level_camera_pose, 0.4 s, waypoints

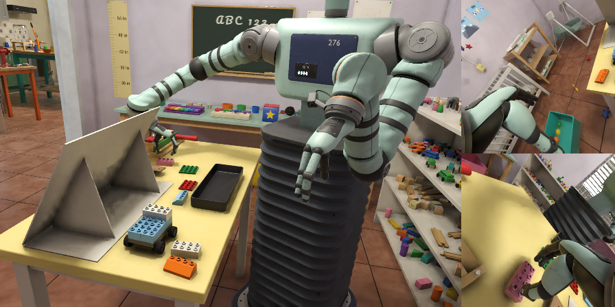R -233 404 1126, 1 100 -2, 100 -1 -6, 45, tips 12 10 104, 18 68 105, 3 67 105. L 154 213 473, 0 100 0, 61 0 79, 81, tips 13 10 103, 18 -89 104, 3 -90 105. Base. Camera 457, 2 33 94, 100 -5 0
R442601531501600498600499494045t500500500i500500500m500500500 L538553368500600500561500579081t500500500i500500500m500500500 B500500500

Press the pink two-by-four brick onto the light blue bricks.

R441603531501600499600499494061t500489500i500511500m500511500
